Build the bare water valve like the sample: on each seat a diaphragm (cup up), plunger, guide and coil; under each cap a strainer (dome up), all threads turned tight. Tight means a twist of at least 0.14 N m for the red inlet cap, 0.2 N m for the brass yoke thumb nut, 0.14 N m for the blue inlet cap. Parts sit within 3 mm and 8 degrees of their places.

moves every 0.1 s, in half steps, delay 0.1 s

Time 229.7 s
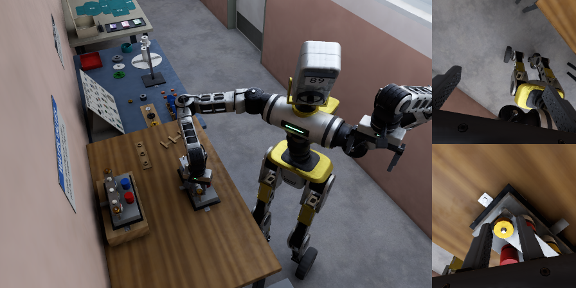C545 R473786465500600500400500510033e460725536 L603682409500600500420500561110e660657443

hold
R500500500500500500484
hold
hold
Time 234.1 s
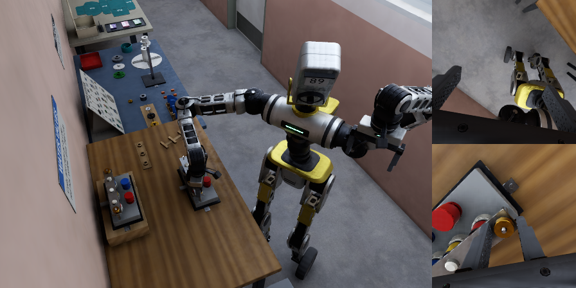C545 R473786465500600500509500400033e460729536 L603682409500600500420500561110e659658443

R500500500500394500500
R500500500500394500500
R500500500500392500500
R500500500500392500500
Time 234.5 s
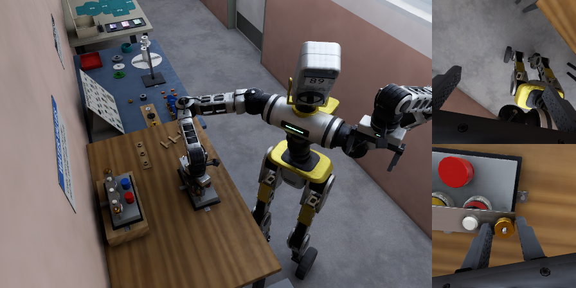C545 R473786465500600500579500438033e460728536 L603682409500600500420500561110e659658443

R500500500500394500500e500492500
R500500500500394500500
R500500500500394500500
R500500500500394500500
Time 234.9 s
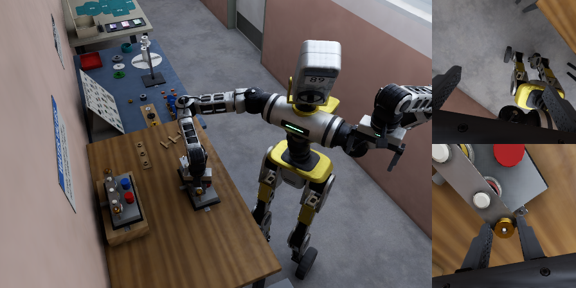C545 R473787465500600500599500515033e460727536 L603682409500600500420500561110e659657443

R500498500500394500500
R500500500500394500500
R500500500500392500500
R500500500500392500500e498490498
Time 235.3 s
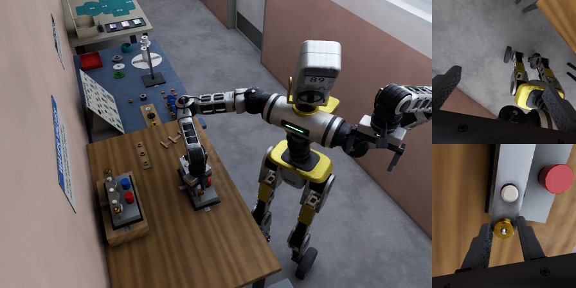C545 R473786465500600500556500583033e460727536 L603682409500600500420500561110e659657443

R500500500500394500500
R500500500500394500500
R500500500500394500500
R500500500500394500500
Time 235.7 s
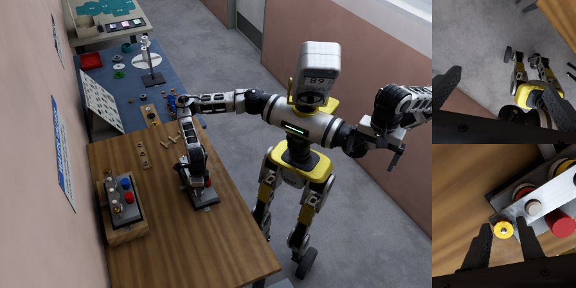C545 R473786465500600500479500598033e460726536 L603682409500600500420500561110e659658443

R500500500500394500500
R500500500500396500500
R500500500500430500500
R500500500500472500500
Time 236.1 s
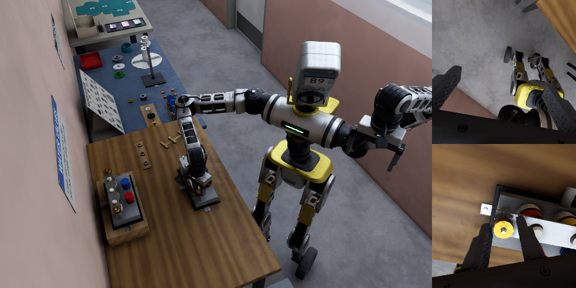C545 R473786465500600500421500561033e460726536 L603682409500600500420500561110e659658443

hold
R500500500500500500483
hold
hold
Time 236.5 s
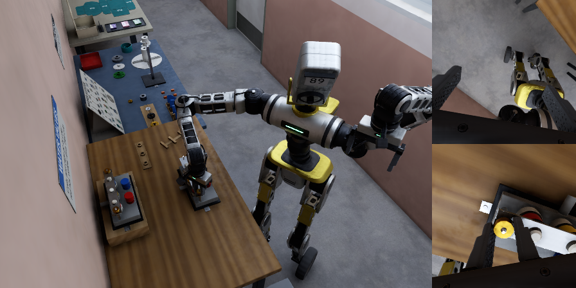C545 R473786465500600500419501559025e460726536 L603682409500600500420500561110e659658443

hold
R500500500502504500500
R500500500502538500500e498492498
R500500500500580502500
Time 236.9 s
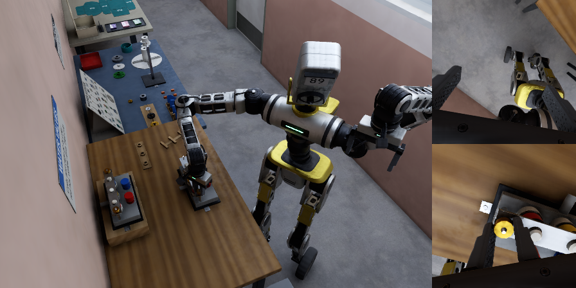C545 R473786465501600500427500568025e460725536 L603682409500600500420500561110e659658443

R498500500500602502500
R498500500500606500500
R498500500500606500500
R498500502500606500500
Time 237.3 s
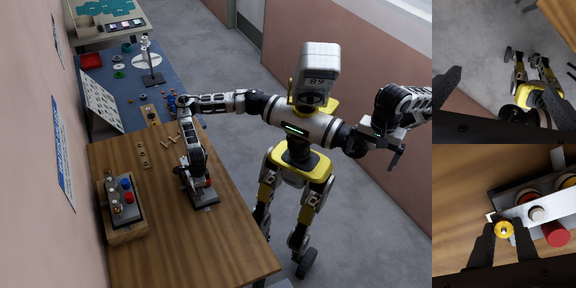C545 R473786465500600500497500600025e460726536 L603682409500600500420500561110e659658443

R500500502500608500500
R500500502500608500500
R500500502500606500500e500496500
R500500502500606500500
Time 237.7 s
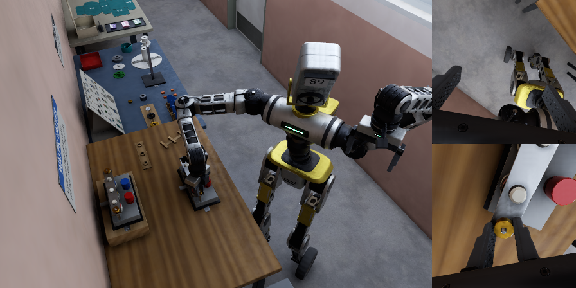C545 R473787465500600500578500563025e460727536 L603682409500600500420500561110e659658443

R500500502500608500500
R500500502500608500500
R500500502500606500500
R500500502500606500500
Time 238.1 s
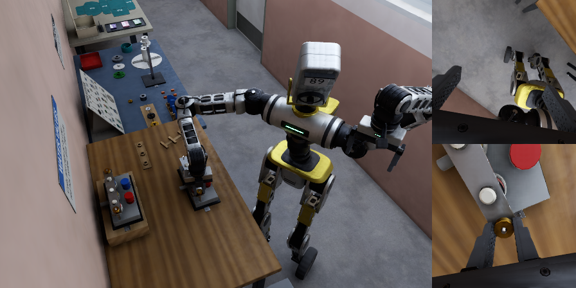C545 R473787465500600500600500496025e460728536 L603682409500600500420500561110e659658443

R500500502500608500500
R500500502500608500500
R500500502500606500500e500496502
R500500502500606500500
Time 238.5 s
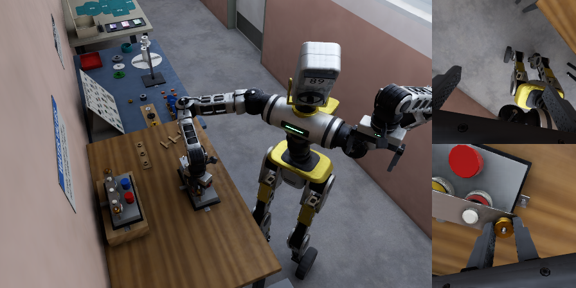C545 R473787465500600500558500418025e460728536 L603682409500600500420500561110e659658443

R500500502500608500500
R500500502500608500500
R498500502500608500500
R498500502500606500500
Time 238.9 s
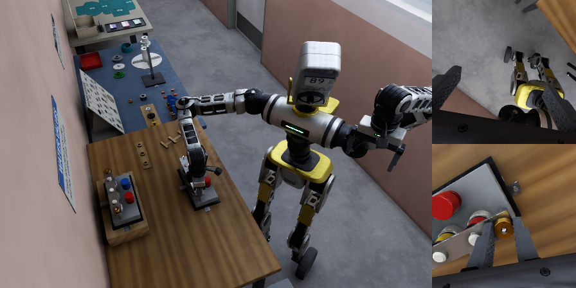C545 R473787465500600500491500400026e460729536 L603682409500600500420500561110e659658443

R500500502500574500500
hold
R502500500500506500500
hold
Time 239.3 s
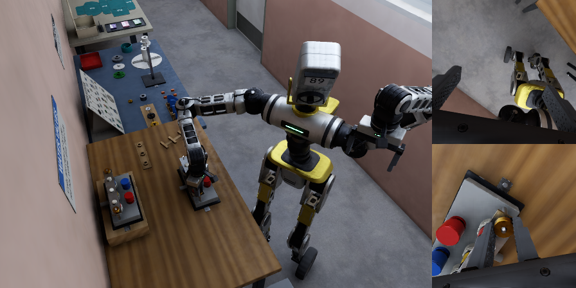C545 R473787465500600500460500408024e460730536 L603682409500600500420500561110e659658443

hold
R500500500500500500510
R500500500500500500509
hold
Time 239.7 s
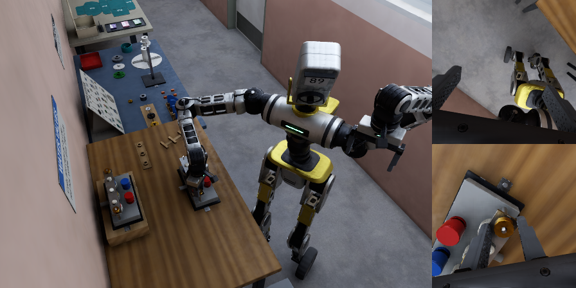C545 R473787465500600500460500408033e460730536 L603682409500600500420500561110e659658443

R500480502
R499456508500498500500
R495448538500490500500
R492454574500478500514
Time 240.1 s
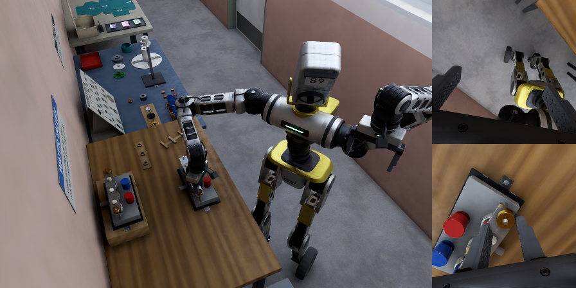C545 R472778471499600500465500406038e460727540 L603682409500600500420500561110e659658443

R487472595500468500500
R486488603500458500500
R487500605502450498500
R487508605502444498500
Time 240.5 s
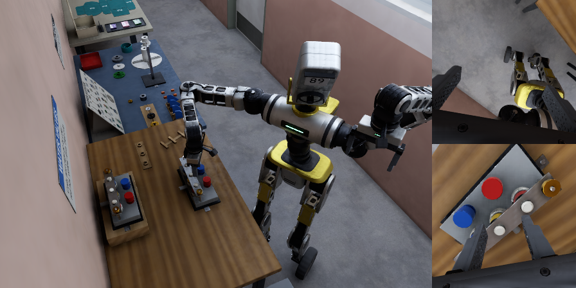C545 R470775491500600500493500400047e466722563 L603682409500600500420500561110e659658443

R485512605500438500500
R485512605500436500500
R487514605502436500500e573474587
R487518605502434500500e578474576
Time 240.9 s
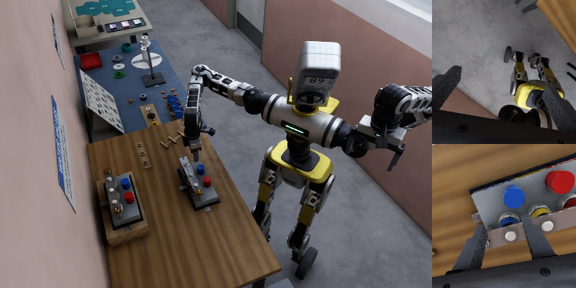C545 R467778515500600500539500408047e481715585 L603682409500600500420500561110e659658443

R485520605500434500500e583470568
R485520605500434500500e583470556
R486520603500434500500e578474545
R486520603502434500500e575478539
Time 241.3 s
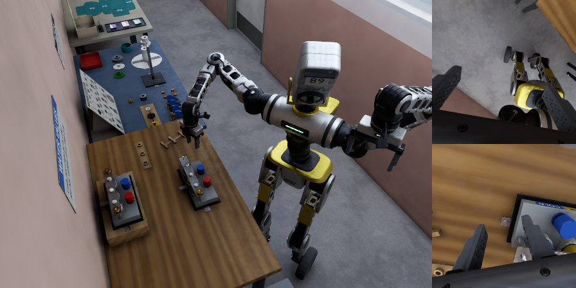C545 R464783538500600500579499438047e500709598 L603682409500600500420500561110e659658443

R486522603502434502500e567482528
R485524605500436500500e560486520
R486524603500436500500e550490515
R486524603502434500500e541498512
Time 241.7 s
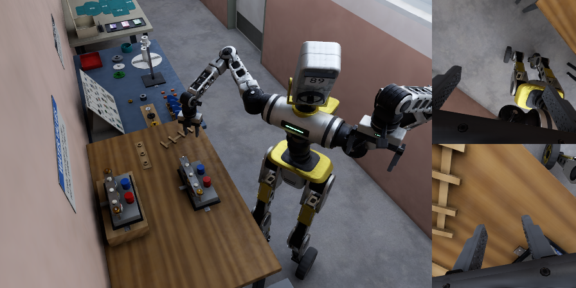C545 R461788561500600500598500483047e513706603 L603682409500600500420500561110e659658443

R486526603502434500500e537502511
R486526603500434500500
R488526603500434500500
R488526601502434500500
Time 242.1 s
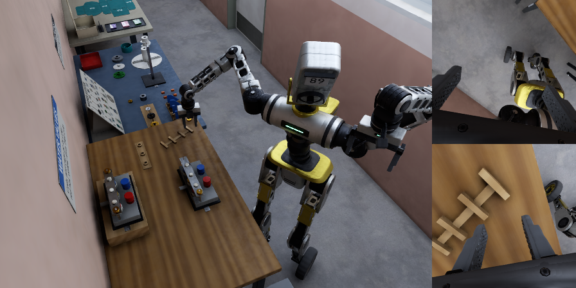C545 R458794584500600500595500532047e519707604 L603682409500600500420500561110e659658443

R486528601502442500500e507524505
R486528601500454500500e503532505
R488524585500468500500e500526502
R491518563502480500500
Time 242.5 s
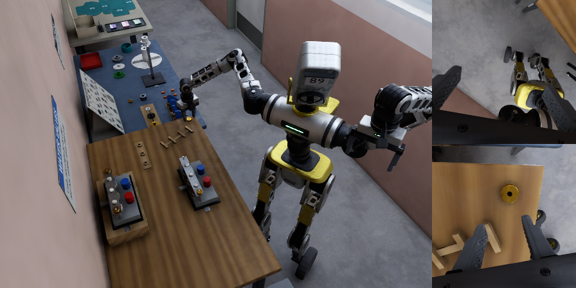C545 R455800606500600499578500563047e520713605 L603682409500600500420500561110e659658443

R495510536502488500500
hold
R500500502
hold
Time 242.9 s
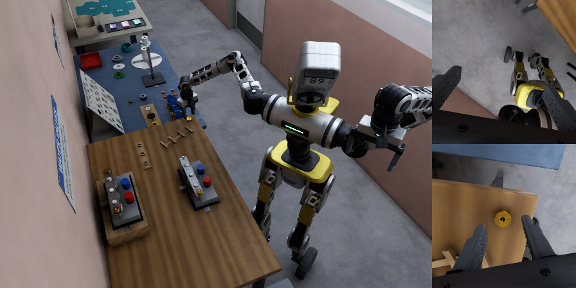C545 R455801610500600500575500567047e519714605 L603682409500600500420500561110e659658443

hold
R498512498
R496528497
R496534499
R498532502
